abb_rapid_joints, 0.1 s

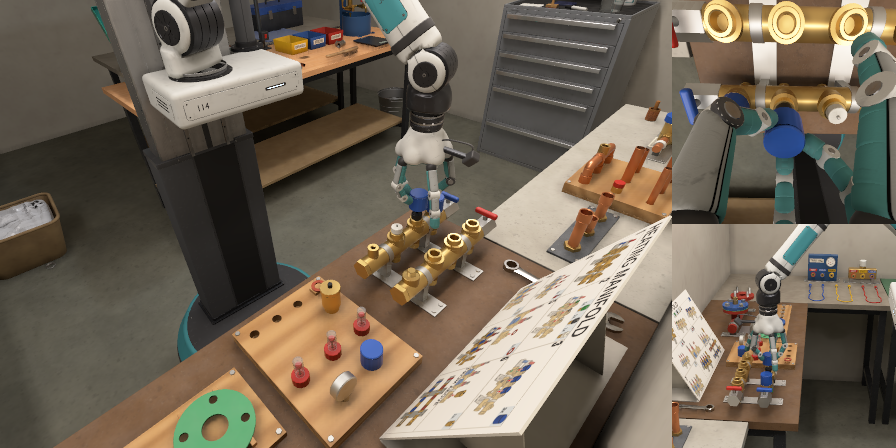R joints -22 40 100 0 39 161, 565 208 135, 0 0 -100, -75 -66 0, 32, tips 0 -23 145, 90 -29 145, 14 20 145, -14 20 146, -89 -29 145. Torso joints 785. Base. Camera 997 -326 585, -64 47 -61, 62 78 -5
MoveAbsJ [-22.4,40.2,100.3,-0.2,39.5,161.2], vmax, fine, tool0;
g_MoveTo 31.5;
Set_thumb [0.0,-23.0,145.2];
Set_index [89.6,-29.3,145.2];
Set_middle [14.1,19.5,145.4];
Set_ring [-13.7,19.9,145.5];
Set_little [-89.3,-29.0,145.4];
Set_torso [785.3];
Set_base [0.0,0.0,0.0];

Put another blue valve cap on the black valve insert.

MoveAbsJ [-22.4,40.7,100.4,-0.1,38.7,161.1], vmax, fine, tool0;
g_MoveTo 16.9;
Set_thumb [0.0,2.9,129.1];
Set_index [89.5,-29.3,145.3];
Set_middle [-0.4,-0.1,131.8];
Set_ring [2.0,-0.3,131.5];
Set_little [-89.9,-29.2,144.9];
Set_base [-0.1,0.1,0.0];
